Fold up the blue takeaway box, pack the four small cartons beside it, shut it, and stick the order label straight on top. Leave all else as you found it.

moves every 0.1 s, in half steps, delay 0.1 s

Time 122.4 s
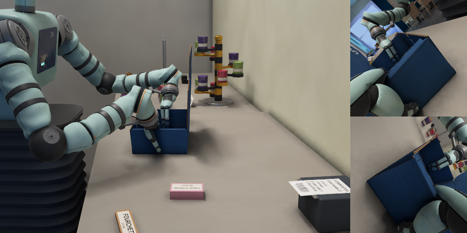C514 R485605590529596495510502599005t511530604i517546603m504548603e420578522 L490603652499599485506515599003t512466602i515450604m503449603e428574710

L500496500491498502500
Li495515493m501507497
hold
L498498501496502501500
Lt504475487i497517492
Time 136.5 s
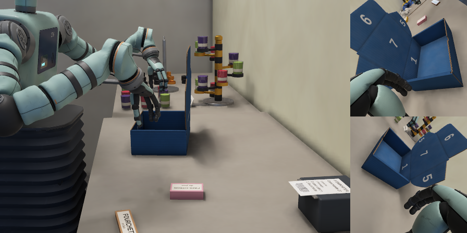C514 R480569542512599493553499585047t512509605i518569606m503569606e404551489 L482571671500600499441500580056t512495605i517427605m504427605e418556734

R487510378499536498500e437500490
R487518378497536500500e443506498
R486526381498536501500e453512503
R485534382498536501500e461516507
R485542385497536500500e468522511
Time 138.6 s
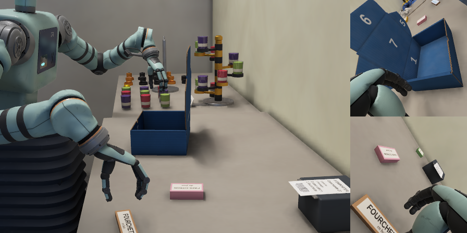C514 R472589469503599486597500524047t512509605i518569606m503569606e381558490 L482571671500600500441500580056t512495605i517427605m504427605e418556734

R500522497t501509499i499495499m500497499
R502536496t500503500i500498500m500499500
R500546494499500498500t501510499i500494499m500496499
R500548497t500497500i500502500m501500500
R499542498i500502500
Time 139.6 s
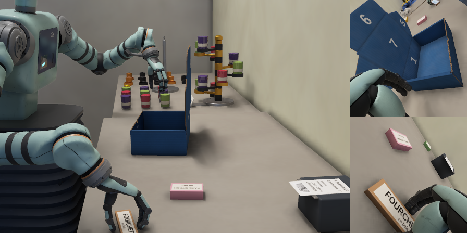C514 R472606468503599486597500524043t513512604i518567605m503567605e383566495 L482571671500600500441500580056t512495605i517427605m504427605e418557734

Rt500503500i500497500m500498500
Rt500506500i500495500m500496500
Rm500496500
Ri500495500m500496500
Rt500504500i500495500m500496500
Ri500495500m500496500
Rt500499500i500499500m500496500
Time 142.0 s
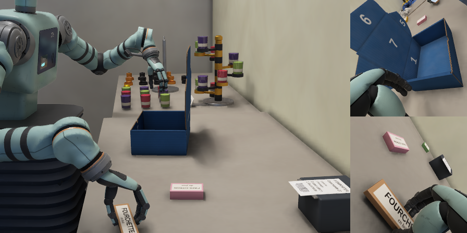C514 R473601468503599486597500524030t513518604i518560605m503561605e382565494 L482571671500600500441500580056t512495605i517427605m504427605e418557734

R502424543500488500500
R506432576500478500500
R508444603500470500500e505484491
R508454616501468502500e513490494
R511460622503466500500e522490495
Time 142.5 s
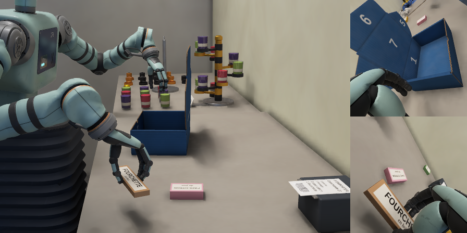C514 R474584486506599486591500541030t513518604i518560605m503561605e381558490 L482571671500600500441500580056t512495605i517427605m504427605e418557734

R512464623503466500500e532490494
R510468624502466499500e540492495
R510474627502464499500e548496499
R511478629503464500500e559498505
R513482627503466500500e569502510
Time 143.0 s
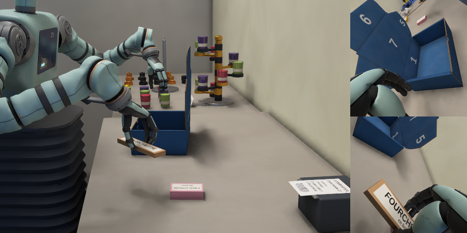C514 R478577520510599489574500568030t513518604i518560605m503561605e390555488 L482571671500600500441500580056t512495605i517427605m504427605e419557734

R510488627503466500500e576508519
R510492627503464500500e581516528
R511494629502464499500e586518540
R511500629502466499500e586522550
R511504629502466499500e587524560
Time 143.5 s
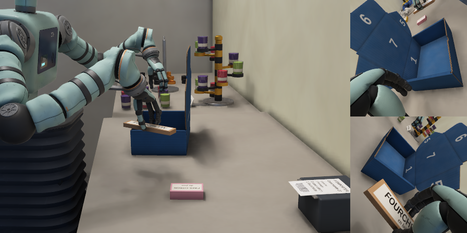C514 R481575555512599492548501587030t513518604i518560605m503561605e410557494 L482571671500600500441500580056t512495605i517427605m504427605e418556734

R511508629503466500500e583526571
R511512629503466500500e578524581
R510514624502464499500e571522584
R510516617502466499500e562518586
R507514593502474499500e545514572
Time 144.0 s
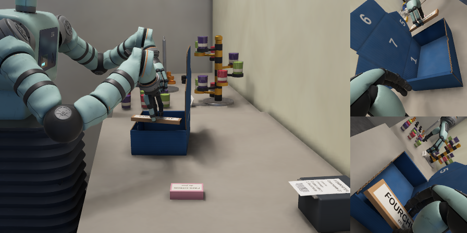C514 R484579589513599497518500598030t513518604i518560605m503561605e432563513 L482572671500600500441500580056t512495605i517427605m504427605e418556734

R503508563502484499500
R500502531502492499500
R498498510m500497499
hold
hold
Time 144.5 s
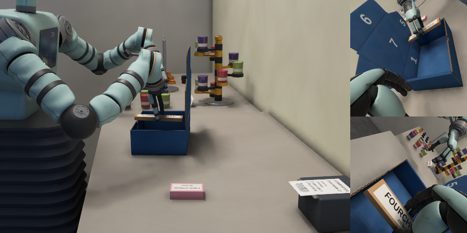C514 R485581601514599499508500600030t513518604i518560605m503561605e439565525 L482571671500600500441500580056t512495605i517427605m504427605e418556734

R499498498
hold
R500502500500498500500
R502512499500496500500
R503528497500496500500
R502546499
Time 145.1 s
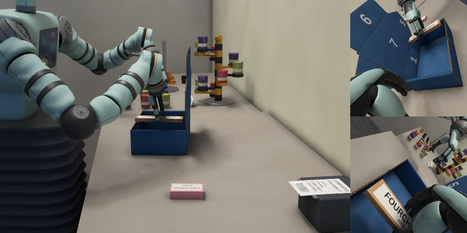C514 R486583601514599499507500600030t513518604i518560605m503561605e438565525 L482571671500600500441500580056t512495605i517427605m504427605e418556734

R500560500500498500500
R499566498e470536517
R499560498
R499548498
R499534498
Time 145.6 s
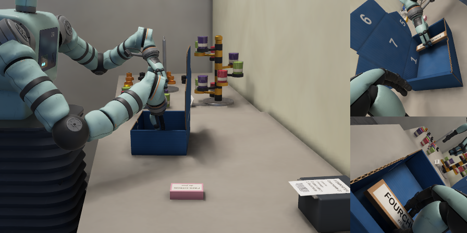C514 R486599601513599500505500600030t513518604i518560605m503561605e432573528 L482571671500600500441500580056t512495605i517427605m504427605e418556734

R497522500
R497510500
R499502498
hold
hold
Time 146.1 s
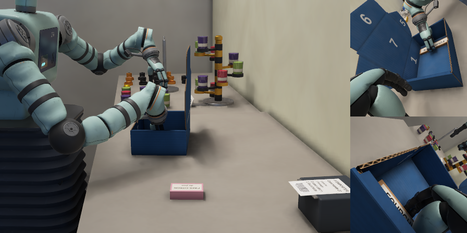C514 R486605601514599499505500600030t513518604i518560605m503561605e429575529 L482571671500600500441500580056t512495605i517427605m504427605e418556734

hold
hold
R497496497
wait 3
Rt500503500i500498500m500499500
Rt499500500i500499500m500499500
Rt500499500i500501500m500501500
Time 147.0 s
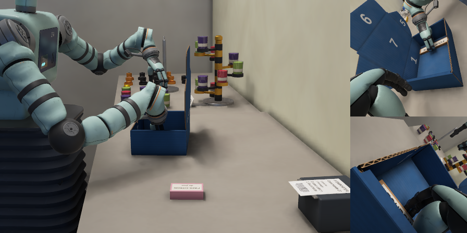C514 R486605600514599499505500600031t513517605i518560605m503561605e429575529 L482572671500600500441500580056t512495605i517427605m504427605e418556734

Rt500499500i500502500m500502500
Rt500498500i500503500m500503500
Rt500497500i500503500m500503500
Rt500496500i500504500m500504500
hold
hold
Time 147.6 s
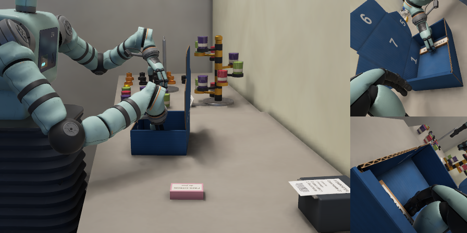C514 R486605600514599499505500600038t513514605i518564605m503564605e429575529 L482571671500600500441500580056t512495605i517427605m504427605e418556734

hold
R499494498
R499492498
R497480497
R496460498
R496436498
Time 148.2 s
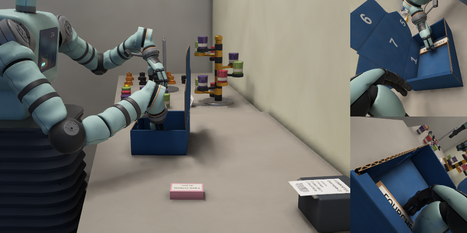C514 R486604600514599499505500600042t513512605i518566605m503566605e430575528 L482572671500600500441500580056t512495605i517427605m504427605e418556734

R495414497e531466487
R487408490e527464480
R472416476
R466434469
R469456469
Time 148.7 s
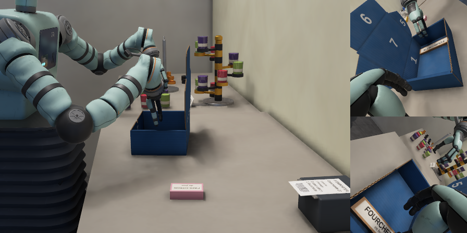C514 R484584599514599499505500600042t513512605i518566605m503566605e436566522 L482572671500600499441500580056t512495605i517427605m504427605e418557734

R476476478
hold
hold
hold
hold
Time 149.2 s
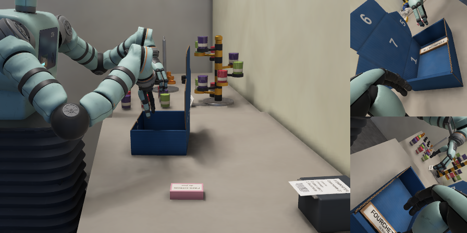C514 R479576593514599499505500600042t513512605i518566605m503566605e435562517 L482571671500600500441500580056t512495605i517427605m504427605e418556734

B500498502
B498492510
B496483522
R496496493 B494474534
B493466544
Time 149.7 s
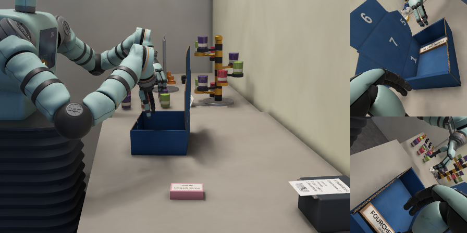C514 R479577594514599499503500600042t513512605i518566605m503566605e437562515 L480572672500600499439501579056t512495605i517427605m504427605e413556732

B491459553
B490453562
B490448568
B490444573
B489442576
